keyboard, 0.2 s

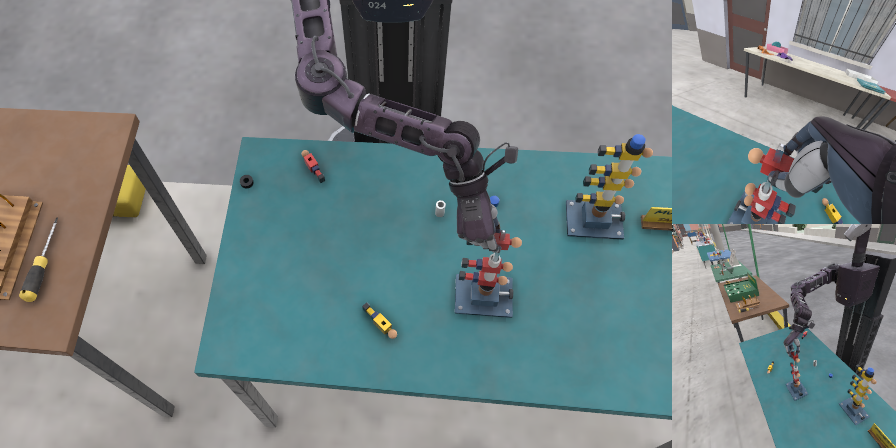R 197 1115 523, 43 90 -6, -14 0 -99, 8, tips 12 25 104, 13 52 105, 5 38 52, -9 35 47, -18 35 43. Base. Camera 1394, -7 89 45, 100 8 0

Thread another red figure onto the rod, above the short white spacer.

> f32 w1 x8
